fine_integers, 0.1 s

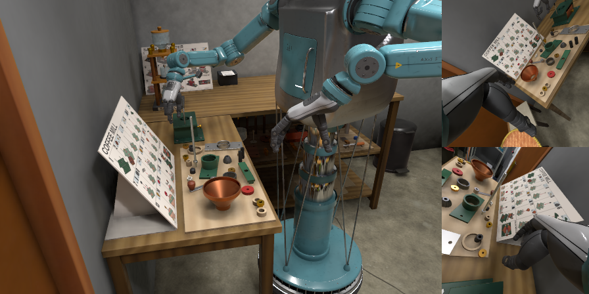R 509 -227 141, -1 0 -100, 64 77 0, 28, tips 15 17 124, 15 76 125, 6 44 74. L 309 349 242, 0 0 -100, -86 50 0, 96, tips 15 12 123, 21 -106 124, 4 -106 125. Base. Camera 682 920 588, -26 -85 -46, -95 32 -5
50872,-22699,14072,-10696,-29474,-22,2775,1518,1731,12397,1518,7648,12494,607,4364,7416,30888,34917,24180,-15638,27196,29,9600,1514,1196,12310,2121,-10565,12424,412,-10619,12530,0,0,0

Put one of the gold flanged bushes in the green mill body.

50884,-22631,14085,-10696,-29475,10,2818,1531,1695,12401,1517,7668,12496,607,4366,7428,30899,34996,24144,-15641,27202,5,9600,1513,1196,12310,2121,-10564,12425,412,-10618,12530,1038,5702,-476
